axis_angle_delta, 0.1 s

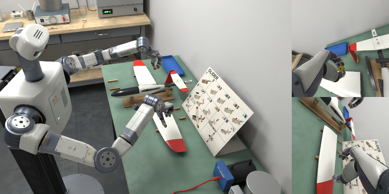R 615 122 118, 34 -6 -94, 15 99 -1, 64, tips 15 7 125, 23 86 125, 6 86 125, -10 40 66, -21 39 60. L 531 578 160, 0 0 -100, -64 -77 0, 15, tips 15 -32 124, 24 -61 125, 5 -62 125, -10 -43 56, -22 -42 51. Base. Camera 600 -806 1000, -8 78 -62, 100 9 -1

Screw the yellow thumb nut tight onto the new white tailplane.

right position: 0.0 0.0 0.0; thumb: 0.0 0.0 0.0; index: 0.0 0.0 0.0; ring: 0.0 0.0 0.0; little: 0.0 0.0 -0.1
left position: 1.5 -1.0 0.9; rotation: 0.00 0.00 1.00 4.0; gripper: 0.0; thumb: 0.0 -1.1 -0.3; index: -0.1 0.3 -0.1; middle: 0.1 0.8 -0.3; ring: 0.0 0.1 0.0; little: 0.0 0.0 0.0
base: 0.0 0.0 0.0
